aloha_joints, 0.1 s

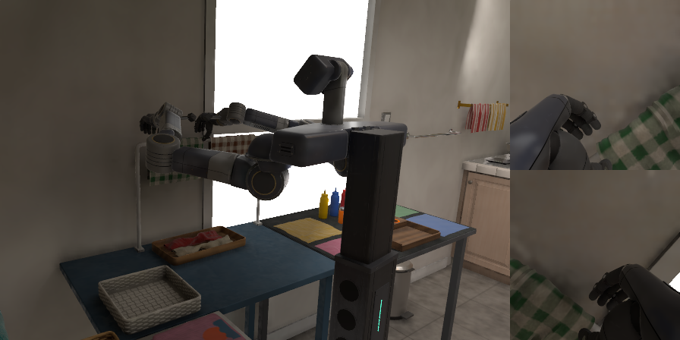R joints 17 102 -79 69 35 -65 64, 730 -65 472, 57 -3 -82, 82 -4 57, 40, tips 15 19 124, 21 74 125, 4 74 125, -13 75 122, -28 77 109. L joints 31 100 -77 63 62 -39 32, 760 141 473, 56 -13 -82, -80 19 -57, 42, tips 15 -18 124, 21 -75 125, 4 -76 125, -13 -76 121, -28 -78 110. Torso joints 629. Base. Camera -634 997 706, 68 -70 -22, -71 -70 4
[0.544, 1.748, -1.345, 1.103, 1.083, -0.687, 0.554, 0.44, 0.015, -0.018, 0.124, 0.021, -0.075, 0.125, 0.004, -0.076, 0.125, -0.013, -0.076, 0.121, -0.028, -0.078, 0.110, 0.297, 1.775, -1.377, 1.196, 0.619, -1.126, 1.111, 0.41, 0.015, 0.019, 0.124, 0.021, 0.074, 0.125, 0.004, 0.074, 0.125, -0.013, 0.075, 0.122, -0.028, 0.077, 0.109, 0.629, 0.000, 0.000, 0.000]

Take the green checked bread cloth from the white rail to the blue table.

[0.526, 1.719, -1.356, 1.081, 1.055, -0.662, 0.556, 0.45, 0.015, -0.018, 0.124, 0.021, -0.076, 0.125, 0.004, -0.076, 0.125, -0.013, -0.077, 0.121, -0.028, -0.078, 0.110, 0.291, 1.746, -1.389, 1.179, 0.591, -1.100, 1.120, 0.43, 0.015, 0.019, 0.124, 0.021, 0.075, 0.125, 0.004, 0.075, 0.125, -0.013, 0.075, 0.122, -0.028, 0.077, 0.109, 0.629, 0.000, 0.000, 0.000]
